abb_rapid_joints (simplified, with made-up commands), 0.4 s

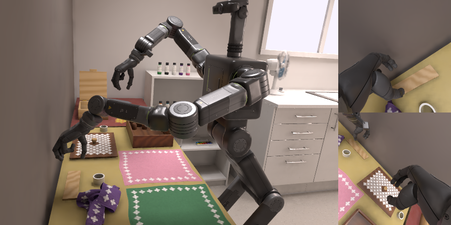R joints -33 135 37 120 88 -42 56, 451 -195 321, 0 0 -100, 97 26 0, 30, tips 15 24 124, 24 70 125, 6 70 125, -10 41 66, -21 39 60. L joints 71 20 -71 61 44 -62 42, 666 129 123, -1 0 -100, -100 2 1, 58, tips 15 -11 124, 24 -84 125, 6 -83 125, -10 -40 66, -22 -39 60. Torso joints 344. Base. Camera 589 1107 587, -27 -92 -28, -96 25 7
T_ROB_R: MoveAbsJ [-32.6,135.0,37.1,120.1,88.0,-41.8,55.5], v10, fine, tool0;
T_ROB_R: g_MoveTo 30.2;
T_ROB_R: Set_thumb [14.9,24.5,124.1];
T_ROB_R: Set_index [23.5,69.6,125.2];
T_ROB_R: Set_middle [6.0,69.6,125.2];
T_ROB_R: Set_ring [-9.9,40.6,66.2];
T_ROB_R: Set_little [-20.9,38.7,59.9];
T_ROB_L: MoveAbsJ [70.5,19.8,-70.8,60.9,44.3,-62.2,42.3], v10, fine, tool0;
T_ROB_L: g_MoveTo 57.7;
T_ROB_L: Set_thumb [15.2,-10.7,124.2];
T_ROB_L: Set_index [23.6,-83.5,125.3];
T_ROB_L: Set_middle [6.1,-83.3,125.1];
T_ROB_L: Set_ring [-9.8,-40.2,66.1];
T_ROB_L: Set_little [-21.6,-39.2,59.8];
Set_torso [344.4];
Set_base [0.0,0.0,0.0];

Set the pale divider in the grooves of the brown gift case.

T_ROB_R: MoveAbsJ [-32.6,135.0,37.0,120.1,87.9,-41.8,55.6], v10, fine, tool0;
T_ROB_R: g_MoveTo 30.3;
T_ROB_R: Set_thumb [14.7,23.8,124.3];
T_ROB_R: Set_index [23.2,69.6,125.3];
T_ROB_R: Set_middle [6.0,69.0,125.4];
T_ROB_R: Set_ring [-10.2,40.1,66.3];
T_ROB_R: Set_little [-21.5,38.6,59.7];
T_ROB_L: MoveAbsJ [65.0,15.4,-72.5,49.9,41.1,-51.3,41.4], v200, fine, tool0;
T_ROB_L: Set_thumb [15.3,-11.0,124.3];
T_ROB_L: Set_index [23.6,-83.7,125.3];
T_ROB_L: Set_middle [6.1,-82.6,125.3];
T_ROB_L: Set_ring [-9.8,-40.2,66.3];
T_ROB_L: Set_little [-21.4,-39.3,59.8];
Set_base [0.1,-0.1,0.0];
